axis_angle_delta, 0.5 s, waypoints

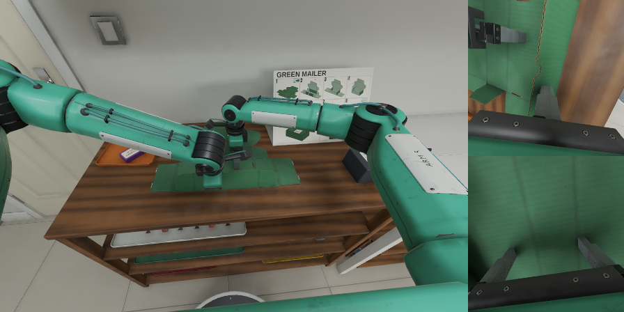R 653 -52 15, 0 0 -100, 100 0 0, 109. L 504 25 61, 37 0 -93, -93 1 -37, 0. Base. Head -5 45. Camera 135 -7 527, 71 -6 -71, -8 -100 0

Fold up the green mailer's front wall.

right position: -0.2 0.0 -0.8; rotation: -0.37 -0.64 0.67 0.3; gripper: 11.0
left position: 2.8 0.0 -2.0; rotation: -0.03 1.00 -0.02 4.5
base: 0.0 0.0 0.0
